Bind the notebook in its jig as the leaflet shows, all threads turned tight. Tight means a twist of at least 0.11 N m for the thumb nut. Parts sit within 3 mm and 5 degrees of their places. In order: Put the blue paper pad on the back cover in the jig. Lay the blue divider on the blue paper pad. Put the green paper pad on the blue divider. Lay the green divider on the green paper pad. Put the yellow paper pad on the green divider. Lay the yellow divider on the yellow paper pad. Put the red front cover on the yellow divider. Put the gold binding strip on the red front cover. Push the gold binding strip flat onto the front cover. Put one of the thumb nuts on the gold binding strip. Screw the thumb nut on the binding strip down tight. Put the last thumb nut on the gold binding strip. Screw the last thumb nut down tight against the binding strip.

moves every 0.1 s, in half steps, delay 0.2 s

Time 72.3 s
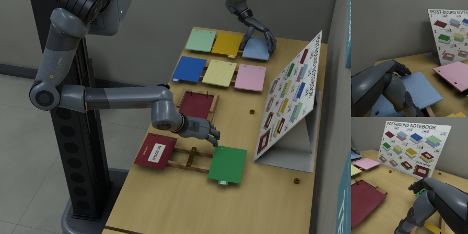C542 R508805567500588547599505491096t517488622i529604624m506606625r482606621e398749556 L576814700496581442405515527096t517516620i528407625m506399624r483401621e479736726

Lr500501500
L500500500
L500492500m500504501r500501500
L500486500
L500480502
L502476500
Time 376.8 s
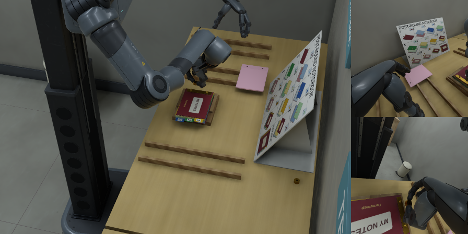C542 R509802631500600500447500585006t518530607i525558609m506545564r486543557e474738543 L544781685475588459410495544096t517512622i529395624m506393625r482393621e454715749

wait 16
R494506500
R488512500
R484514499
R482516499
R486514498
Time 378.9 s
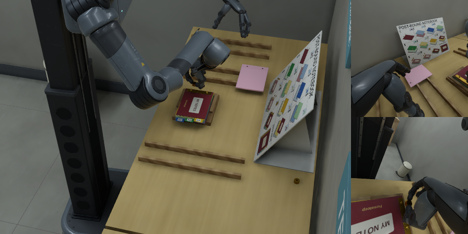C542 R507804631500600500447500585006t518530607i525558609m506545564r486543557e473738543 L544781685475588459410495544096t517512622i529395624m506393625r482393621e454715749

R492512500
Rt500506498
hold
hold
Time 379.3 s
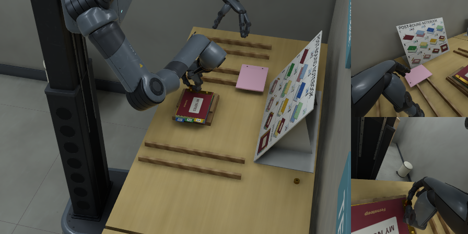C542 R505807631500600500447500585006t518530607i525558609m506545564r486543557e471739542 L544781685475588459410495544096t517512622i529395624m506393625r482393621e454715749

hold
hold
hold
hold
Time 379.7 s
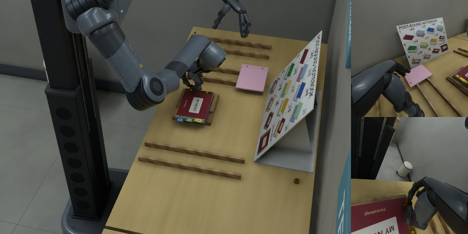C542 R505807631500600500447500585005t516530607i525558609m506545564r486543557e471739543 L544781685475588459410495544096t517512622i529395624m506393625r482393621e454715749

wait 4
R500502500
hold
R500502500
R500504500
R500504500
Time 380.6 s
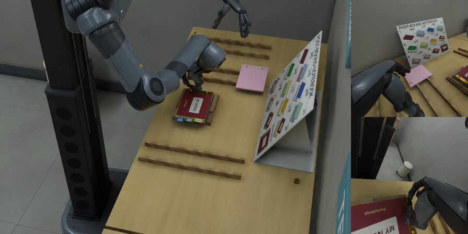C542 R505807631500600500447500585005t516530607i525558609m506545564r486543557e471739543 L544781685475588459410495544096t517512622i529395624m506393625r482393621e454715749

R498504500
R500506500
R500506500
R500504498
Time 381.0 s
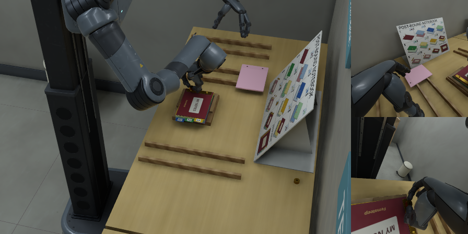C542 R505808631500600500447500585005t516530607i525558609m506545564r486543557e471739543 L544781685475588459410495544096t517512622i529395624m506393625r482393621e454715749

R500504498t503506498
hold
R500502500
hold
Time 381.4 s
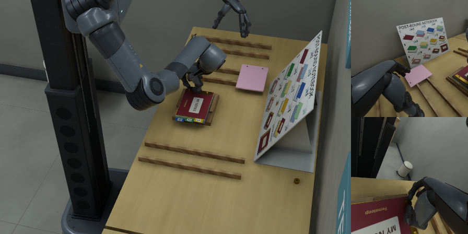C542 R505809631500600500447500585005t517530607i525558608m506545564r486543557e471740543 L544781685475588459410495544096t517512622i529395624m506393625r482393621e454715749

hold
hold
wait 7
R500502500500518500500
R500502498500540500500
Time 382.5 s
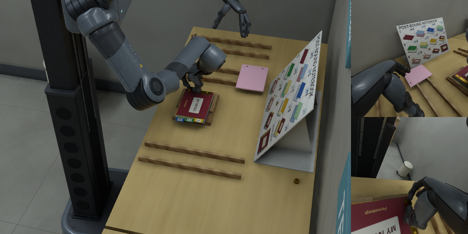C542 R505809631500600500447500585005t517530607i525558608m506545564r486543557e471740543 L544781685475588459410495544096t517512622i529395624m506393625r482393621e454715749

R500502498500558500500
R500502498500570500500
R500502498502576498500
R500502498502576498500
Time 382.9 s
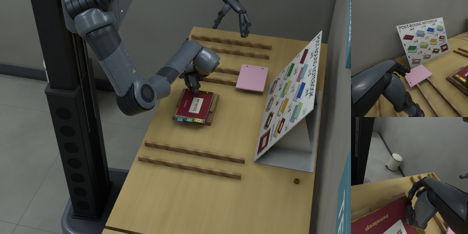C542 R506809630500600500478500598005t517530607i525558608m506545564r486543557e464742540 L544781685475588459410495544096t517512622i529395624m506393625r482393621e454715749

R498502500500576500500
R498500502500576500500
R498500502502576498500e384540562
R498500502502578498500
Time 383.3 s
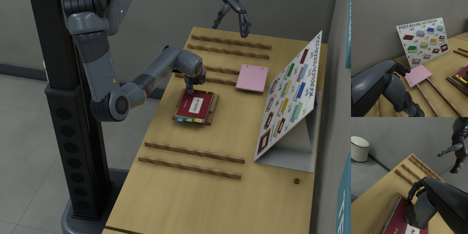C542 R506809629499600500541500591005t517530607i525558608m506545564r486543557e440751542 L544781685475588460410495544096t517512622i529395624m506393625r482393621e454715749

R498500502500576500500
R498498504500574500500 L498500502
R498498506500564498500e433502584
R498498506500550498500t502505499i500496499e466498549
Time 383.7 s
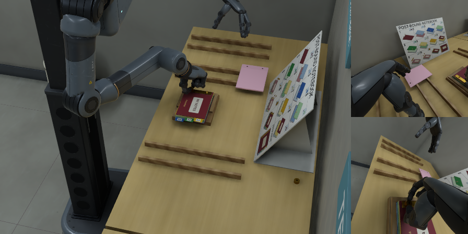C542 R506809628499600500580500560005t517530607i525558608m506545564r486543557e422756555 L544781685475588460410495544096t517512622i529395624m506393625r482393621e454715749

R500500506500528498500t501502500i500499500
R500500506t500499500i500501500
Rt501499500i500502500
Rt501498500i500503500
